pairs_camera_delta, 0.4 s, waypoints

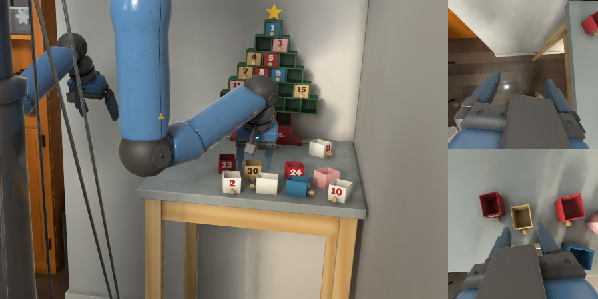R 72 31 1417, -3 70 71, 100 4 0, 56. L -350 -103 1620, 16 70 70, 92 14 -36, 94. Base. Camera 1259, 4 -95 -30

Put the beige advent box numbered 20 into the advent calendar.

R: position x=-1 y=+24 z=+13 rotation rx=+0.0 ry=+0.1 rz=-0.1 | L: position x=+0 y=+0 z=+0 | base forward=+0 left=+0 turn_left=+0.0
